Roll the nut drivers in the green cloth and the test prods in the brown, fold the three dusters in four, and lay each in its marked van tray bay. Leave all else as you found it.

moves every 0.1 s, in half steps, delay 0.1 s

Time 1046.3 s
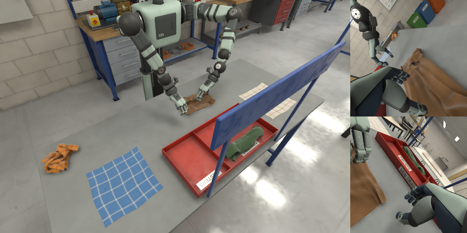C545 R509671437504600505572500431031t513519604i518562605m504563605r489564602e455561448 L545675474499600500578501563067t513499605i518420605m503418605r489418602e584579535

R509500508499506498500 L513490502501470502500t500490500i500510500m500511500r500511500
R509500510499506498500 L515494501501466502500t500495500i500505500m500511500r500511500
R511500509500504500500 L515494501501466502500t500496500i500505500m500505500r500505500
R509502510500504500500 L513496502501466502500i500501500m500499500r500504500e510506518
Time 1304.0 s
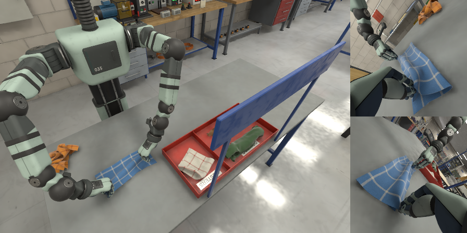C545 R431680326500600500584500555000t514530606i518542605m504542607r489538602e382581348 L467680366500600500567500574000t512462604i520454607m504467603r490462602e499576422

hold
hold
hold
hold
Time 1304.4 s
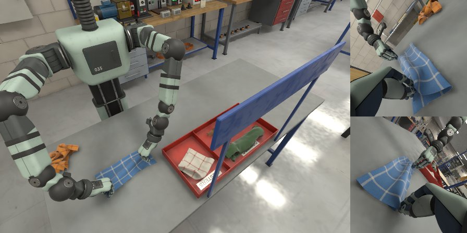C545 R431680326500600500584500555000t514530606i518542605m504542607r489538602e382581348 L467680366500600500567500574000t512462604i520454607m504467603r490462602e499576422

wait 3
R494490508 L496490508
R488480514 L492482513
R487474517 L490478516
R487476519 L490478516
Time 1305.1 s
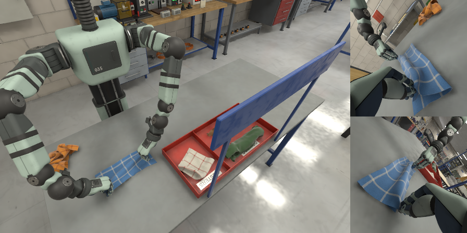C545 R430678327500600500584500555000t514530606i518542605m504542607r489538602e381578348 L466679367500600500567500574000t512462604i520454607m504467603r490462602e499574423

R487476519 L492480513498502501500
R487476517 L492482513
R487476517 L492480515
R487478519498500501500e484476503 L492480515
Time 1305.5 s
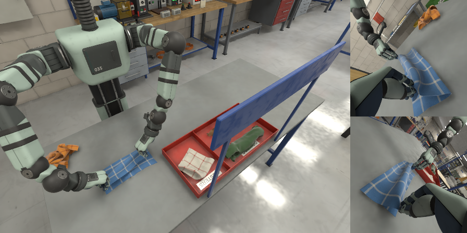C545 R427673331500600500584500555000t514530606i518542605m504542607r489538602e379571348 L464675369500600499567501574000t512462604i520454607m504467603r490462602e500570424

R485480519e484478503 L490482516499502498500
R485482519500502500500 L488484516
R485484519 L488486516500502500500
R485486519500502500500 L490488516
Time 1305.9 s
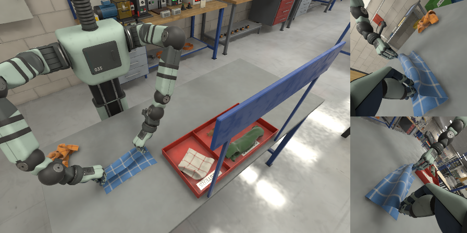C545 R424669334500600500584500554000t514530606i518542605m504542607r489538602e375565349 L462671372501600499568500573000t512462604i520454607m504467603r490462602e499566425

R486486521 L488488516500502500500
R484486522500502500500 L489488518
R485486519 L489488518500502500500
R485486519500502500500 L488488516
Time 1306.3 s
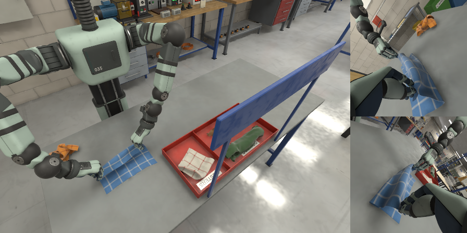C545 R420666338500600500585500553000t514530606i518542605m504542607r489538602e372560351 L459668375501600499569500572000t512462604i520454607m504467603r490462602e499562426

R485486519 L488486516500502500500
R485486519 L489488518500504500500
R483490520 L487494519
R484496522 L487498519
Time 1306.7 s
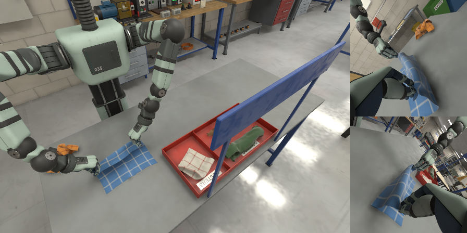C545 R417664342501600500585500552000t514530606i518542605m504542607r489538602e370557352 L457666378501600499570500571000t512462604i520454607m504467603r490462602e498560426

R486498521 L487500519
R486498521 L487500519
R486498521 L488500521e508504504
R484498522 L488502521e507506502
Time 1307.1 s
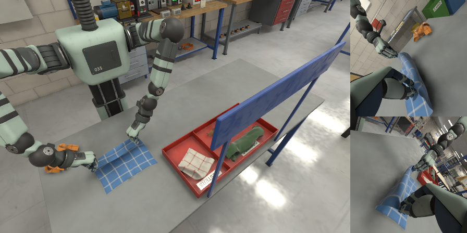C545 R414663346501600500585500552000t514530606i518542605m504542607r489538602e368554353 L453666382501600499571500571000t512462604i520454607m504467603r490462602e499559427

R486498521 L490502520
R486500521 L489500518
L494500513
R497498505
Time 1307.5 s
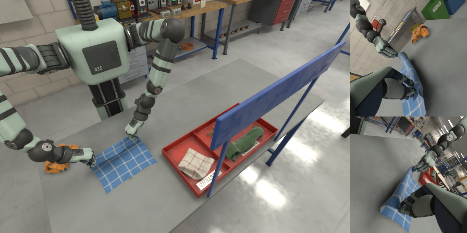C545 R411664350500600500586500552000t514530606i518542605m504542607r489538602e367553353 L451666386501600499571500571000t512462604i520454607m504467603r490462602e499560426

hold
hold
hold
hold
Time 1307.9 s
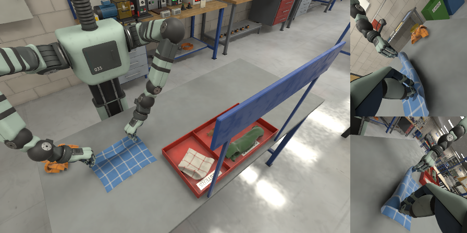C545 R410664350501600500585500552000t514530606i518542605m504542607r489538602e366553353 L451667386501600499571500571000t512462604i520454607m504467603r490462602e499560426

L499498503
hold
hold
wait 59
R502502506 L500508506
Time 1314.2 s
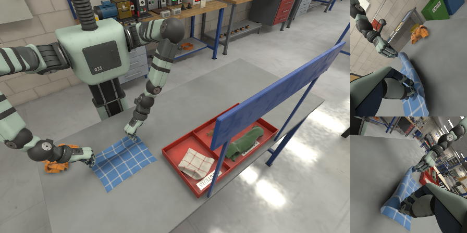C545 R410664350500600500585500552000t514530606i518542605m504542607r489538602e367553353 L451667386501600499571500571000t512462604i520454607m504467603r490462602e498560426

R502504508501502502500 L501516510501500502500
R503506510 L501520510
R502506508 L502516508
R506504500 L505510503
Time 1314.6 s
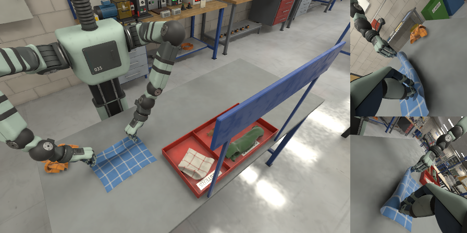C545 R411665351500600500586500551000t514530606i518542605m504542607r489538602e367554353 L451670387500600500571500571000t512462604i520454607m504467603r490462602e499563426

R510498492 L509502495
R513496487 L511498490
R513496487 L513496489
R513496489 L513496489
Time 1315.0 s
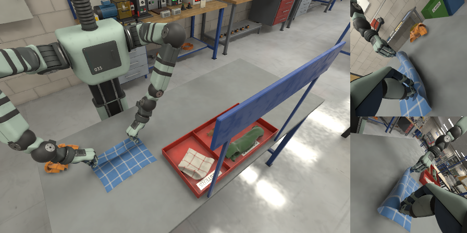C545 R413665349500600500586500551000t514530606i518542605m504542607r489538602e368555353 L452671385500600500571500571000t512462604i520454607m504467603r490462602e500563426

R513496487 L513498489
R513500487 L513500489
R515502487500498500500 L513502489
R515504487 L515502489
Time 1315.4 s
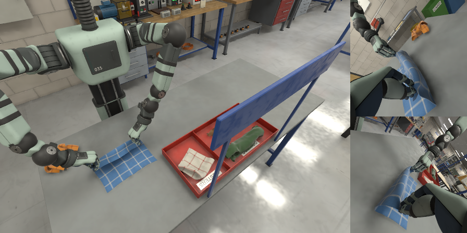C545 R416665346500600500586500551000t514530606i518542605m504542607r489538602e371556352 L456671382500600500571500571000t512462604i520454607m504467603r490462602e500564426

R515504487498498501500 L515502489
R515504487498498501500 L513502487
R515504487500498500500 L513502489
R512504486500498500500 L513502489
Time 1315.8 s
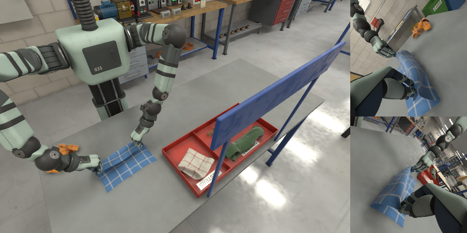C545 R419666343499600500585501553000t514530606i518542605m504542607r489538602e373558351 L458671379500600500571500571000t512462604i520454607m504467603r490462602e500565426

R514504485499498498500 L513502489
R513508487 L513504489
R511512490 L511508490
R511514490 L511510490
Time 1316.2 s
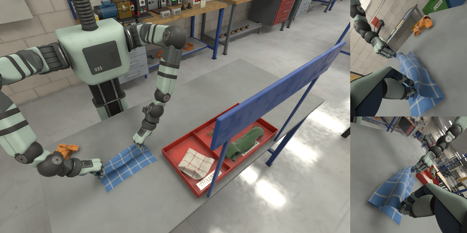C545 R422668339500600501584500554000t514530606i518542605m504542607r489538602e375563350 L462672376500600500570500571000t512462604i520454607m504467603r490462602e501567425

R511512490 L511510490
R511514490 L510510492
R511514490 L510508492500500500500
R511514490 L510508491
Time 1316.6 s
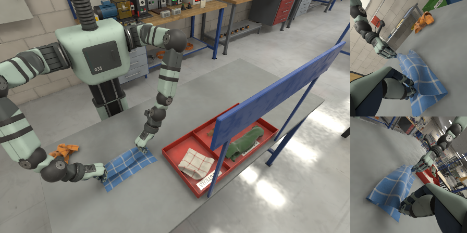C545 R425671336500600500584500554000t514530606i518542605m504542607r489538602e377566349 L464675373500600500570500571000t512462604i520454607m504467603r490462602e501569425

R510514491 L510510491
R510516491 L510512492
R508518493 L508512493
R509518495 L507514496
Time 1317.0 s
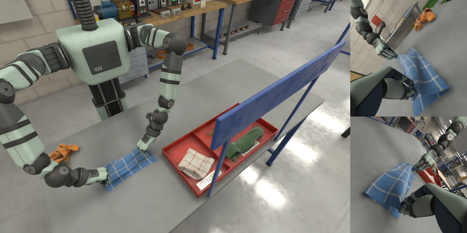C545 R427675334500600500584500554000t514530606i518542605m504542607r489538602e379571348 L466677371500600500571500571000t512462604i520454607m504467603r490462602e501572424

R509518495 L507514496
R508520493 L509514495
R506518494 L507514496
R504510499
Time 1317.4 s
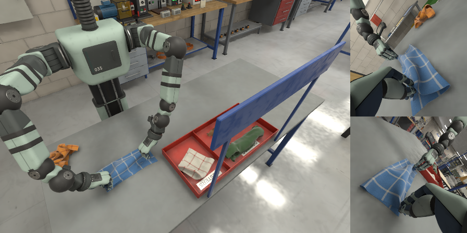C545 R429680331500600500584500554000t514530606i518542605m504542607r489538602e381578348 L468681369500600500570500571000t512462604i520454607m504467603r490462602e500576423

R503502501
hold
hold
hold
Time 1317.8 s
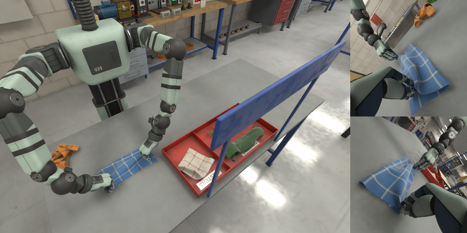C545 R430681331500600500584500554000t514530606i518542605m504542607r489538602e381578348 L468681369500600500571500571000t512462604i520454607m504467603r490462602e500576423

L501500502
R499498503
hold
hold
hold
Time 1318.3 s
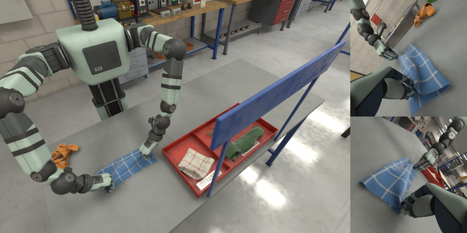C545 R429681331500600500584500554000t514530606i518542605m504542607r489538602e381578348 L468682369500600500570500571000t512462604i520454607m504467603r490462602e500576423

hold
hold
hold
hold
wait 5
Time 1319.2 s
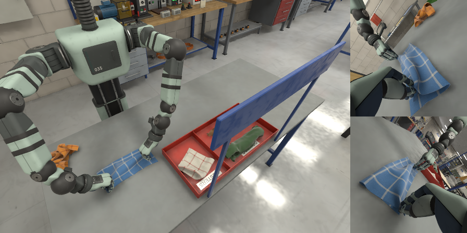C545 R429681331500600500584500554000t514530606i518542605m504542607r489538602e381578348 L468682369500600500570500571000t512462604i520454607m504467603r490462602e500576423

hold
hold
hold
hold
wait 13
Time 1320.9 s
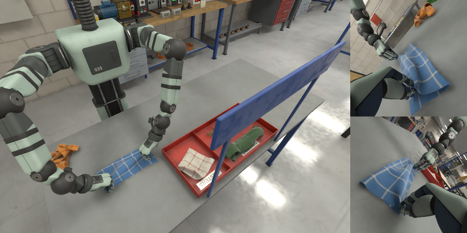C545 R429681331500600500584500554000t514530606i518542605m504542607r489538602e381578348 L468682369500600500570500571000t512462604i520454607m504467603r490462602e500576423

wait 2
R499496504 L499496504
R494488508498498501500 L494490508
R490478514 L490482514
R488474516 L487476519
R487474517 L487476519
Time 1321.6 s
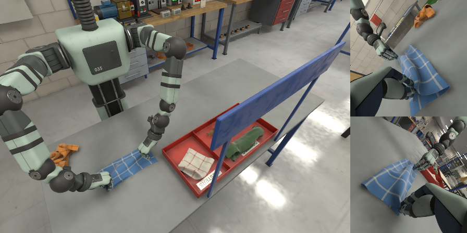C545 R428678333500600500584500554000t514530606i518542605m504542607r489538602e380573348 L466679370500600500571500571000t512462604i520454607m504467603r490462602e500573424

R487472517 L487478517
R487474517 L487480517
R485480518 L487484519
R483482520 L486490521
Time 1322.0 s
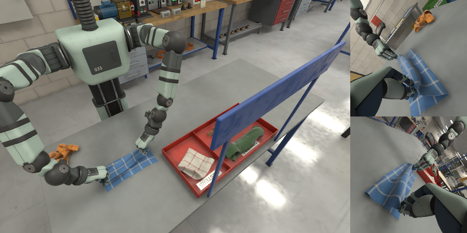C545 R426673335500600499584500554000t514530606i518542605m504542607r489538602e378568349 L464675373500600500570500571000t512462604i520454607m504467603r490462602e500569424

R484484522 L485490519
R482484523500502500500 L485490519
R482484523e482484504 L485492519
R482484523501502502500 L484492522
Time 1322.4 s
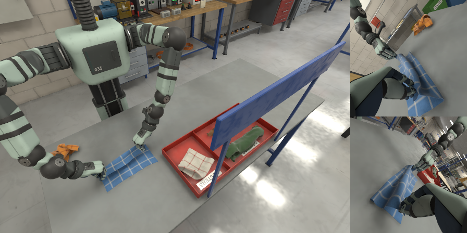C545 R422670340500600500584500554000t514530606i518542605m504542607r489538602e376563350 L460673377500600500570500571000t512462604i520454607m504467603r490462602e500566425

R483486520501504502500 L484492522
R481486521 L485492519
R482492523 L485498519e503500501
R483498525 L486504521e502506499
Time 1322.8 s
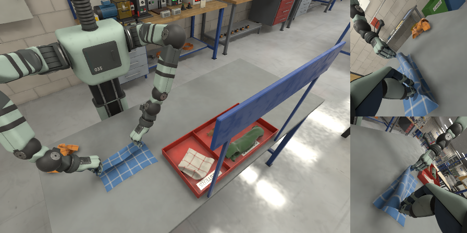C545 R418667344499600500585500552000t514530606i518542605m504542607r489538602e372559351 L457672381500600500570500571000t512462604i520454607m504467603r490462602e500564425

R483502525 L487508523e501510497
R484502522 L485508524e499510496
R485502524 L486508521e499508496
R483502525 L485508524e499508496
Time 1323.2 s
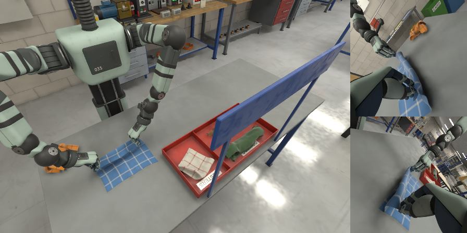C545 R414668349499600500585500552000t514530606i518542605m504542607r489538602e370557352 L453673385500600500571500571000t512462604i520454607m504467603r490462602e500566425

R482502523 L486506521e499508496
R484500522 L487506519e499508496
R496498508 L496502508e499506498
R510498491 L508500498e503502501
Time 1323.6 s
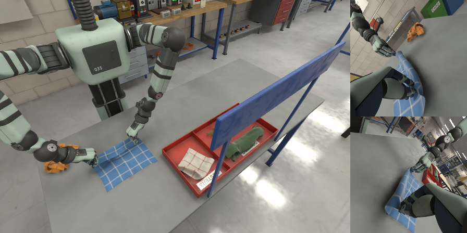C545 R411668353499600500585500552000t514530606i518542605m504542607r489538602e369556352 L450675389500600500571500571000t512462604i520454607m504467603r490462602e499567424

R518498484 L513498489e503500503
R520498483 L513496487e503498503
R518496484 L511494490e501498502
R516496484 L511496490e500498500
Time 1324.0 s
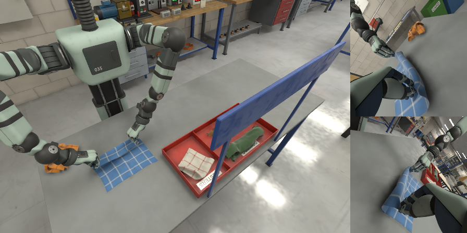C545 R414668350499600500585500552000t514530606i518542605m504542607r489538602e370557352 L452675387500600500571500571000t512462604i520454607m504467603r490462602e500567425

R514502485 L511500490e502504499
R514508485498498501500 L513502489e502506499
R516510484 L515504487e502508499
R518510484499498498500 L513504489e502508499
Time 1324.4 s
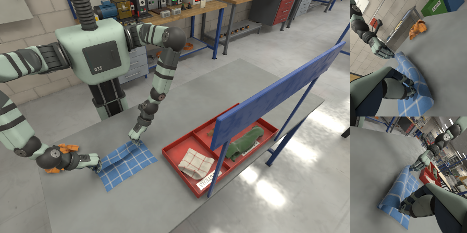C545 R417669346499600500585501553000t514530606i518542605m504542607r489538602e372559351 L455675384500600500571500571000t512462604i520454607m504467603r490462602e500567425

R516510484 L513504489e502508499
R516510484500498500500 L511504490e501512497
R516510484500496500500 L511504490e501512497
R514510485 L513504489e499510496
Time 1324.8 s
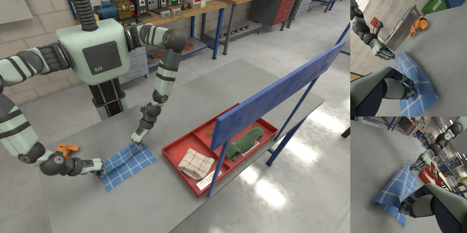C545 R421671342500600500584500554000t514530606i518542605m504542607r489538602e375563350 L458676381500600500571500571000t512462604i520454607m504467603r490462602e500568425

R513514487 L513508489e501514497
R511520490 L510512491e501520496
R511522490498500501500 L510514492e498518494
R511522490 L510514492e501516497
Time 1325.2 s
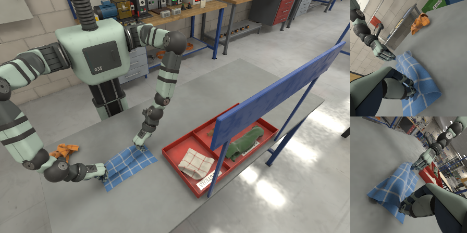C545 R424675338500600500584500555000t514530606i518542605m504542607r489538602e377569349 L460678378500600500570500571000t512462604i520454607m504467603r490462602e501571424

R510522491 L510514492e501518497
R508520493 L508514493e501518497
R505512496 L506506498e499514496
L503500501e499506498
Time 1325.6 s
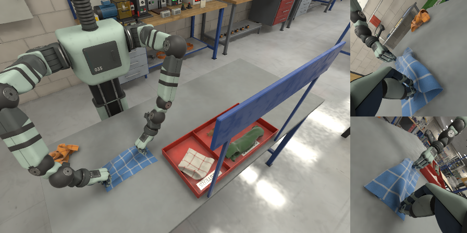C545 R426681335500600500584501555000t514530606i518542605m504542607r489538602e380575348 L462681375500600500571500571000t512462604i520454607m504467603r490462602e501574423

Le503504501
hold
hold
R501498502
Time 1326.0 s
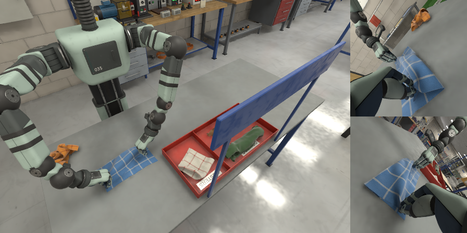C545 R426681335500600500584501555000t514530606i518542605m504542607r489538602e380575348 L462681375500600500571500571000t512462604i520454607m504467603r490462602e501574424

hold
Rt502531485i498483492m500490494r500502500 Lt504476487i496520491m500501498r500498500
Rt501516493i500496498m499501498r499510501 Lt502491495i498506497m499490502r500494500
Rt499496498i500511500m499512499r499519501 Lt501511500i499492499m499481503r499482501
Rt499487499i500516500m500518499r499521501 Lt501517501i499487499m500475503r499481501
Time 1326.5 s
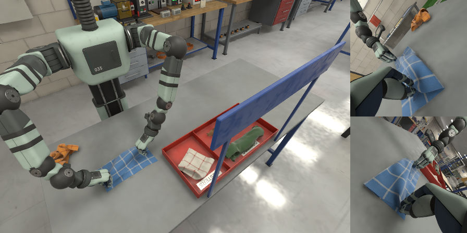C545 R426681335500600500584501555000t514532605i518545606m503545606r488546603e380575348 L462681375500600500571500571000t512462603i519452607m503460603r489456603e501574424

Rt499483500i499517500m501518500r500514500 Lt500523501i498484499m500479503r500484500
Rt499488500i500512499m501510499r501507499 Lt500516500i499490499m501489500r501491499
Rt500496500i500505500 Lt500507500i499497500
Ri500501500 Lt500501500i500501500
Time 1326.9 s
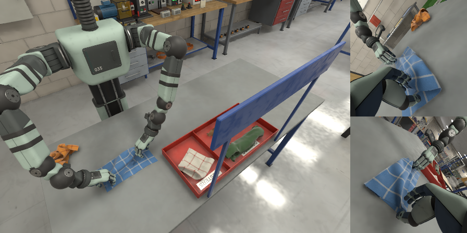C545 R426681335500600500584501555031t512518604i518561605m503561605r489561602e380575348 L462681375500600500571500571031t513483604i518438605m503440605r490439602e501574424

hold
hold
hold
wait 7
R499486503 L501486502
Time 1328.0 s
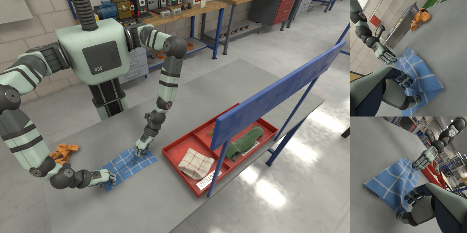C545 R426681335500600500584501555031t513518605i518561606m504561605r489561602e380575348 L462681375500600500571500571030t513482604i518439606m503440605r490439602e501574424

R499474503 L503474503499500498500
R496468501 L503468503
R496468501502502499500 L501468504
R492470501502506499500 L501472502500502500500
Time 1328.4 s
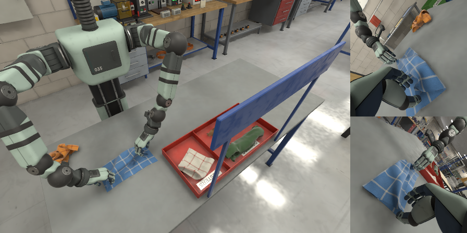C545 R426676335500600500584500555031t513518605i518561606m504561605r489561602e378570348 L463676375501600500570500571030t513482604i518439606m503440605r490439602e501569425

R486472496500510500500 L502476499
R482474495500510500500 L502478499500502500500
R482474495500510500500 L502478499500504500500
R482472497500512500500 L504478499
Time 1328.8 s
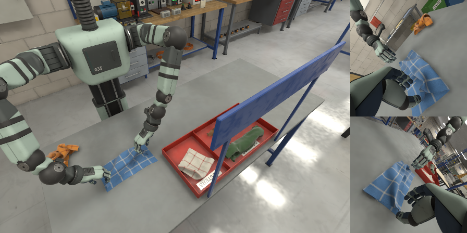C545 R423670334500600500587500549031t513518605i518561606m504561605r489561602e373565349 L463671375501600500572500570030t513482604i518439606m503440605r490439602e501565426

R482472497500512500500 L504480499500502500500
R482472497500512500500 L502480499500502500500
R484474497500510500500 L502480499500502500500
R491484499
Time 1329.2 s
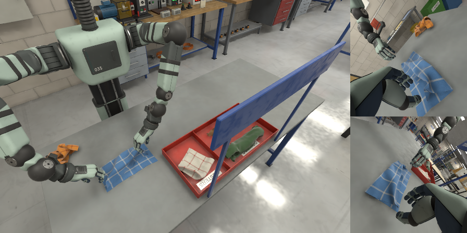C545 R419664333500600500591500541031t513518605i518561606m504561605r489561602e369560351 L464667374501600500573499568030t513482604i518439606m503440605r490439602e500562427

hold
hold
hold
R499498509498512501500t500502500i500498500m500499501r500499500 L498498507500488500500t500498500i500502500m500501500r500502500
